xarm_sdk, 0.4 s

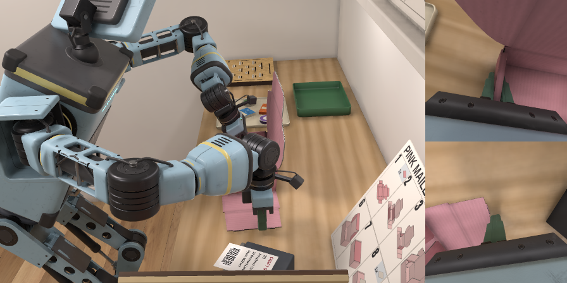R 576 -256 26, 0 0 -100, 7 -100 0, 0. L 556 133 25, 50 6 -86, 6 -100 -4, 10. Base. Camera 576 -1161 764, -10 87 -48, 99 7 -8
right.set_servo_cartesian([575.7, -256.1, 26.1, 180.0, -0.1, 4.0])
right.set_gripper_position(0)
left.set_servo_cartesian([555.7, 132.9, 25.2, -177.3, -30.0, 1.9])
left.set_gripper_position(78)
base.move(0.0, 0.0, 0.0)

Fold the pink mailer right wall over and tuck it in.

right.set_servo_cartesian([566.8, -255.9, 12.2, 180.0, -0.1, 4.5])
left.set_servo_cartesian([556.0, 137.0, 16.4, -175.8, -29.8, 1.5])
left.set_gripper_position(56)
base.move(0.0, -0.1, 0.0)
